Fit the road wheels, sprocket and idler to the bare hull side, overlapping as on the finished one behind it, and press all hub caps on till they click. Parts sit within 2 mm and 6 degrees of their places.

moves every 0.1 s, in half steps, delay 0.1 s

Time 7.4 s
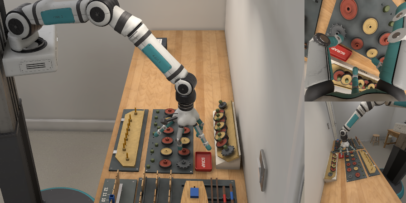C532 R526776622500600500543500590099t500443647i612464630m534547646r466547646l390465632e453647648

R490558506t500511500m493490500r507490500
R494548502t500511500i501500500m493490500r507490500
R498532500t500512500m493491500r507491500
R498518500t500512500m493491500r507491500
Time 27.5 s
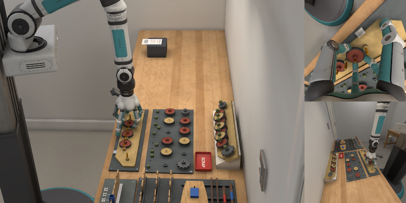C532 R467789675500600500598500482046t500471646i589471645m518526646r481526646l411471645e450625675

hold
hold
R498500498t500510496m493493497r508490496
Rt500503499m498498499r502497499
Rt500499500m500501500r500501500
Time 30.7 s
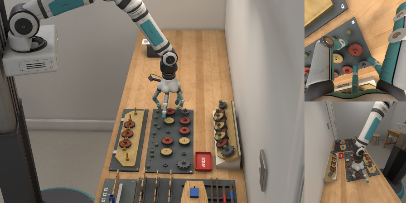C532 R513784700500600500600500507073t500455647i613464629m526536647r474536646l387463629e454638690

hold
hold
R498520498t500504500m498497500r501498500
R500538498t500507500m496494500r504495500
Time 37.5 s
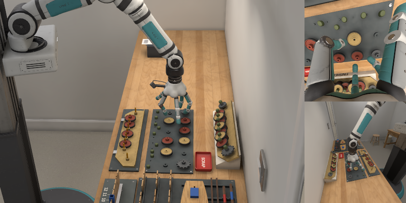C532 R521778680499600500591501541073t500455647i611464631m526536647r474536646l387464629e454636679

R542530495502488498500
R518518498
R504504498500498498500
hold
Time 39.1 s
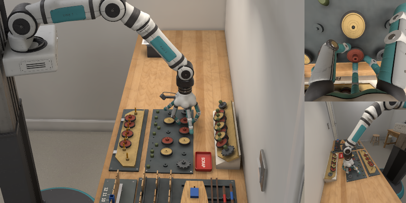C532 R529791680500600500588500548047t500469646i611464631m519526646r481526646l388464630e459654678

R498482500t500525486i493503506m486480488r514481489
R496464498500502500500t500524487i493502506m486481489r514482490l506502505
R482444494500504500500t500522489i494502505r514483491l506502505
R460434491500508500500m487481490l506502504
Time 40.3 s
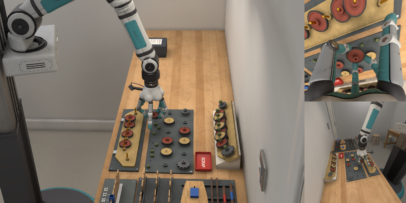C532 R491777671501600500598499518045t500471645i599468641m519525646r482526646l403469641e448623673

R399500476500524502500
R407502478500522500500
R428510484500516500500
R454514489500510502500
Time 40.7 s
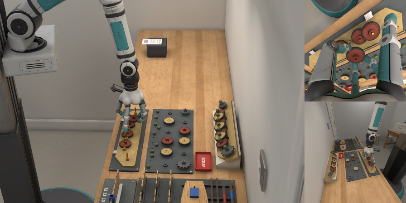C532 R470777666501600500600499501045t500471645i598468641m519525646r482526646l406470643e444616669

R478512495t500519491m486484491r512486492l499500499
hold
hold
Rm487484491r513486492l502500501
hold
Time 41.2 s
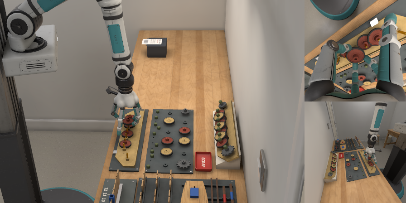C532 R466779665500600500600500498045t500471645i598468641m518525646r481526646l405470643e445617668

R498500498l503501501
R496504498500502500500
R496508498l502501501
R498510500l502501501
R498510500
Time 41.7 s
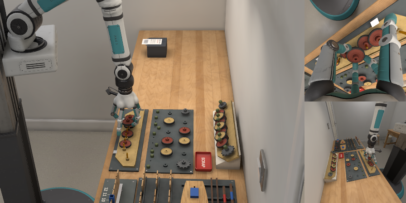C532 R466780665499600500600501497045t500471645i598468641m519525646r482526646l409470644e445618668

R498510500
R498510498
R498510498
R498510498
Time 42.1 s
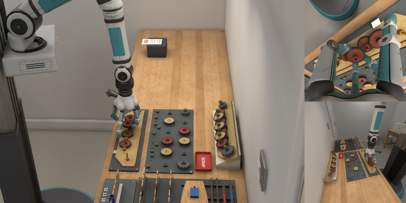C532 R466783665499600500600501497045t500471645i598468641m519525646r482526646l410471645e447620667

R498510500
R498510500
R498508498
R498504498
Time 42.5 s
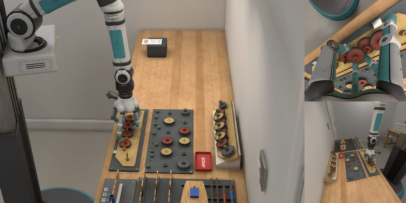C532 R466786665499600500600501497045t500471645i598468641m519525646r482526646l410471645e448623667

hold
hold
R498500498t500515493m488487493r510489494
R498502498t500506498i501500500m495495498r504496498
Rt500499500m500500501r499500500
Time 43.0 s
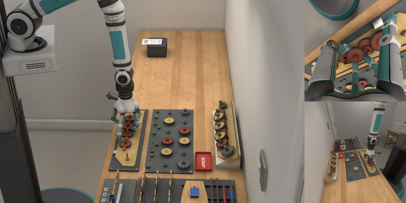C532 R466786665499600500600501497046t500471645i598468641m519525646r482526646l410471645e448623667

Rm500501500
Rm500501500r500501500
R498496500t500500499i499500501r500501500
R498484500t500498500m501502500r499502500
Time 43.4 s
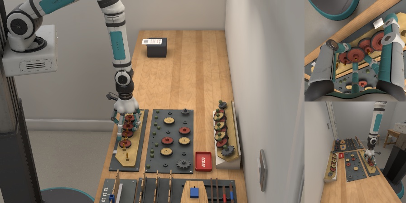C532 R466787665500600500600500497049t500469646i599468641m520527647r481527646l410471645e448624667

R502468500t500492500i504499498m504505499r496505500l493498497
R512454498t500488501i508498494m506509499r493508500l487496492
R528452497t500489501i506498496m505508500l483494489
R556468495i509497492l485495489
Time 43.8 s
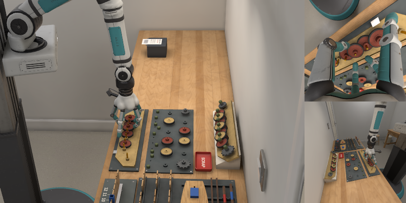C532 R467781665500600500600500497061t500462646i601467639m523531646r478532646l404469642e446619668

R582486494l489496491
R596496492i507498494
R602498492i506498495l496499497
R602500492l498499498
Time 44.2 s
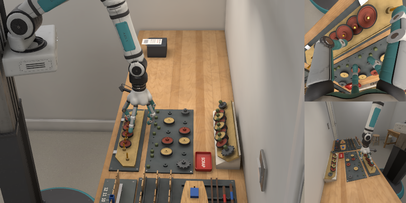C532 R483776664499600500600501497073t500455647i609465632m526536646r474536646l390464631e446619668

R602498492
R602498492
R602500492
R598512492
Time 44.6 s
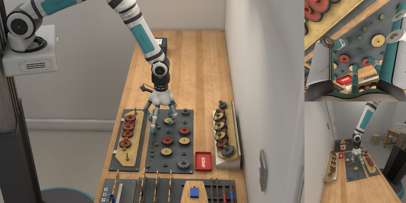C532 R506776662499600500600501497073t500455647i613463629m526536646r474536646l388463629e451628668

R590522492
R566530494
R542530497
R518518498
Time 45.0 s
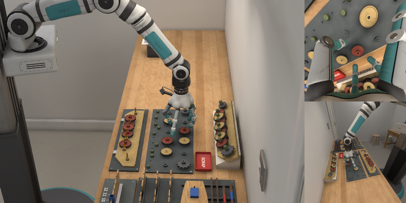C532 R524780661499600500600501497073t500455647i613463629m526536646r474536646l388463629e456644668

hold
hold
R498498500
hold
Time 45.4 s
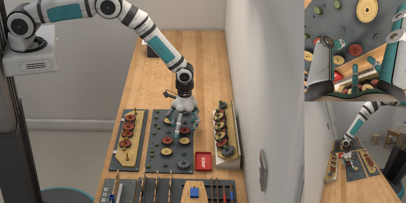C532 R527784661499600500600501497073t500455647i613463629m526536646r474536646l388463629e457647668

hold
R500498500
hold
hold
R498498500
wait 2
R498518500t500503500m498497500r502498500
R498538500t500507500m496494500r504495500
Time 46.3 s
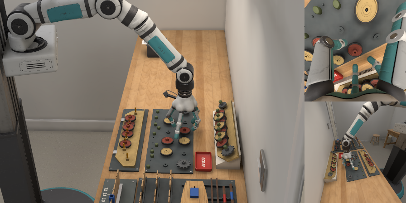C532 R528784661499600500600501497073t500455647i613463629m526536646r474536646l388463629e457648668

R498536500t500510500m494492500r505493500
R498518500t500511500m494491500r506491500
R496506500t500505500m497496500r506492500
Rt500505500m497496500r502497500
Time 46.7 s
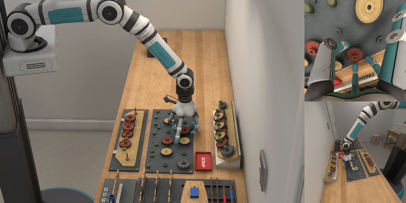C532 R528790661499600500600501497056t500465647i613463629m521529647r478530646l388463629e458653668

Rt500501500m498497500
Rt500511496i498500501m494492497r505493497l502501502
Rt500521490i496501504m489485492r511485492l506502505
R498496500t500524487i494502505m488483490r513482490
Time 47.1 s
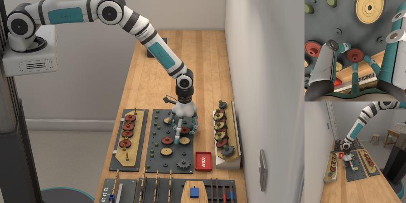C532 R528791661499600500600501497049t500468647i613463629m519526647r480527646l388463629e458654668

R498482500t500520489i494502505m489485491r511484491l506502505
R496466498t500518491i494502505m490487493r511485493l506502505
R482444494i494502505l506502505
R462434491i494502504r511485492l506502504
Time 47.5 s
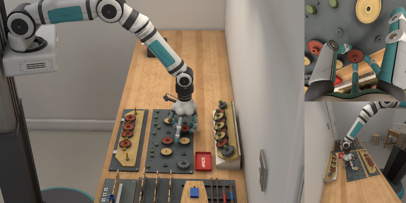C532 R528787661500600500600500497045t500471645i606466635m518525646r481526646l395466635e458650668

R434448486i494502504l506502504
R410472482i494502504l506502504
R399490478i493502504m489487492l507502504
R397496478l506502504
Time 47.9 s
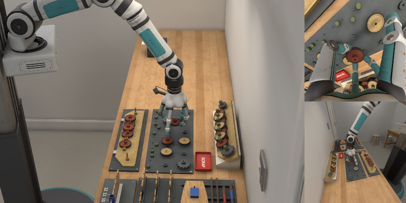C532 R517778659500600500600500497045t500471645i600468640m518525646r481526646l401468640e453633666

R395498478
R395498478i496501502m489487493r511484492l504501502
R395498476i496502502l501500500
R395498478
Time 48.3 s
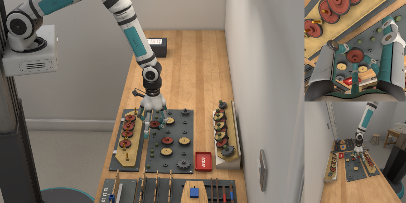C532 R492777654500600500600500497045t500471645i593469643m518525646r481526646l408470644e447623662

R399498478i497501501l501501500
R408502480
R430510486
R454516491
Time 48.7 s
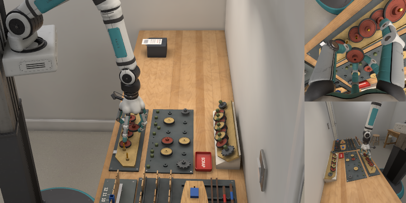C532 R471777649500600500600500497045t500471645i589471645m518525646r481526646l410471645e442617657

R478512497
hold
hold
hold
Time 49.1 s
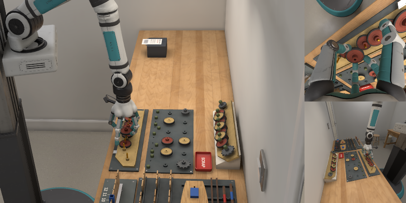C532 R465780648500600500600500497045t500471645i589471645m518525646r481526646l410471645e442618655

hold
R496502500m488487492l501500500
R496504500
R496508500
R498510500
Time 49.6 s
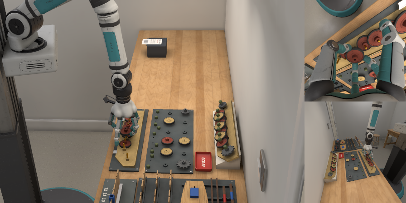C532 R465780648499600500600501497045t500471645i589471645m517525646r481526646l411471645e443618655

R498510500
R498510500
R498510500
R498510500
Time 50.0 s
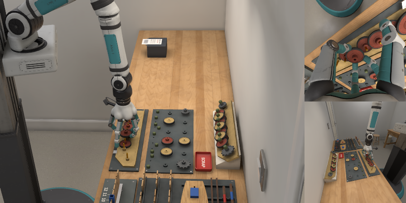C532 R465783648499600500600501497045t500471645i589471645m517525646r481526646l411471645e444621654

R500510500
R500510500
R498508500r513484491
R498506500
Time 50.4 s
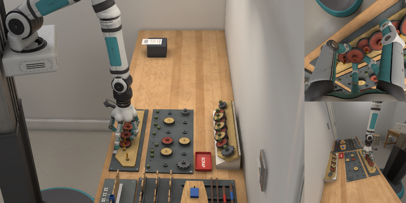C532 R465785648499600500600501497045t500471645i589471645m517525646r480526646l411471645e445623654

R498504500
hold
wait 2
Rt500510496m493493497r507491496
R498500498t500501500m499499500r501499500
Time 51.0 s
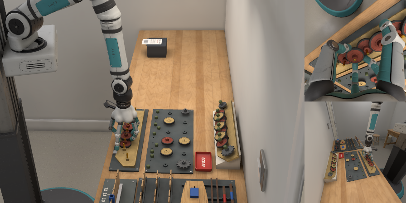C532 R465786648499600500600501497045t500471645i589471645m517525646r481526646l411471645e446624654

Rt500499500m500501500r500501500
hold
Rt500500499m500500499r500500499
R498496500t500500499m500501499r499501499
